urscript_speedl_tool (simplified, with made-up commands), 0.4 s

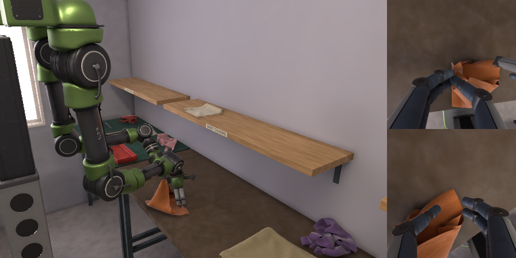R -51 767 1196, 18 98 -5, 4 -6 -100, 40, tips 0 -29 145, 12 28 147, -12 28 147. L -140 709 1327, 31 94 13, 37 0 -93, 0, tips 0 5 146, 12 -4 147, -12 -6 148. Base. Camera 1607, 0 33 94, 100 0 0

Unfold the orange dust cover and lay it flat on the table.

right: speedl(in_tool([-0.003, -0.004, 0.006, 0.01, 0.00, -0.05]), a=5)
right: rq_move(178)
right: set_thumb([0.000, 0.005, 0.000])
right: set_index([0.000, -0.005, 0.000])
right: set_middle([0.000, -0.005, 0.000])
left: speedl(in_tool([0.000, 0.000, 0.000, 0.00, 0.00, 0.00]), a=5)
left: rq_move(255)
left: set_thumb([0.000, 0.000, 0.000])
left: set_index([0.000, 0.000, 0.000])
left: set_middle([0.000, 0.000, 0.000])
set_base([0.000, 0.000, 0.000])
